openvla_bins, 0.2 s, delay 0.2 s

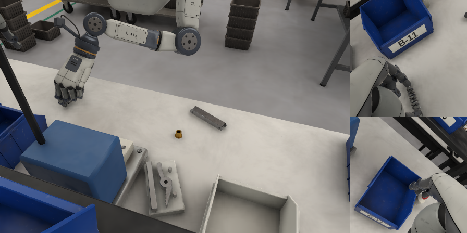R -392 -132 546, -2 72 70, -32 66 -68, 96, tips 15 -12 123, 21 106 124, 4 106 125, -13 107 122, -28 104 102. L -305 -57 732, -20 65 73, 39 -63 67, 26, tips 15 -18 124, 15 -75 125, 6 -43 73, -10 -41 65, -21 -39 58. Camera 483, 2 -72 -69

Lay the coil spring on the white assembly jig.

128 128 128 128 128 128 255 128 128 128 128 128 128 128 128 128 128 128 128 128 128 128 128 129 128 128 128 128 99 128 129 128 128 127 128 128 128 128 128 128 128 128 128 128
